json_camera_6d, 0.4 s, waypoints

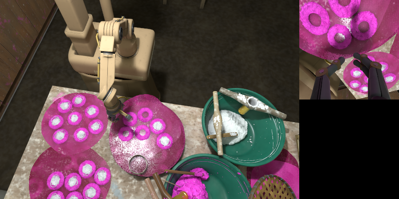R -145 72 902, 3 41 91, -55 77 -33, 18, tips 0 -17 122, 10 16 123, -10 16 123. Camera 976, 0 -42 -91
{"arm": {"position": [-0.145, 0.072, 0.902], "rotation": [0.836, 0.490, -0.246, -0.548, 0.770, -0.327], "gripper": 0.018, "thumb": [0.000, -0.017, 0.122], "index": [0.010, 0.016, 0.123], "middle": [-0.010, 0.016, 0.123]}}

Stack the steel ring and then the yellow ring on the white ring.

{"arm": {"position": [-0.189, 0.007, 0.951], "rotation": [0.559, 0.749, -0.355, -0.796, 0.605, 0.023], "gripper": 0.018, "thumb": [0.000, -0.016, 0.122], "index": [0.010, 0.016, 0.123], "middle": [-0.010, 0.016, 0.123]}}
